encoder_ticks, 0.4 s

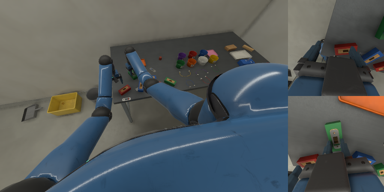R joints -4 47 54 0 -101 -9, 688 -177 45, 0 0 -100, 23 -97 0, 30. L joints -22 40 74 0 -114 22, 606 0 83, 0 0 -100, 0 -100 0, 94. Torso joints 651. Camera 91 -26 709, 45 -19 -87, -40 -92 0
2006,2582,2665,2047,898,1941,30,1794,2505,2887,2048,752,2302,94,651

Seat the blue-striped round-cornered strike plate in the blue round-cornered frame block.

2014,2485,2840,2044,822,1932,9,1794,2506,2885,2049,752,2302,94,651
